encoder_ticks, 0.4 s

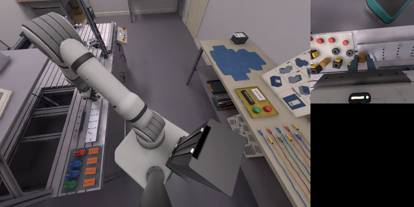R joints -2 40 106 0 33 -41, 583 18 58, 0 0 -100, -68 73 0, 24. Torso joints 517. Base. Camera -39 96 734, 28 -40 -87, -82 -57 0
2025,2508,3257,2045,2428,1585,24,517,0,0,2048

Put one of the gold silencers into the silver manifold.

2026,2516,3255,2046,2422,1584,0,517,0,0,2048
